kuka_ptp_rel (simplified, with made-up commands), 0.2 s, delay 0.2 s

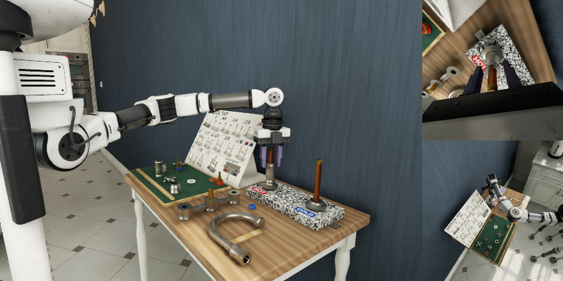R joints -10 98 88 74 83 95 71, 785 -282 118, 0 0 -100, 70 -71 0, 42. Torso joints 536. Base. Camera -14 -577 372, 81 55 -20, 56 -83 -1

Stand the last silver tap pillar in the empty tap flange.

PTP_REL {A1 -2.33, A2 3.02, A3 -2.53, A4 0.68, A5 -2.40, A6 3.04, A7 0.72}
GRIP(45.7)
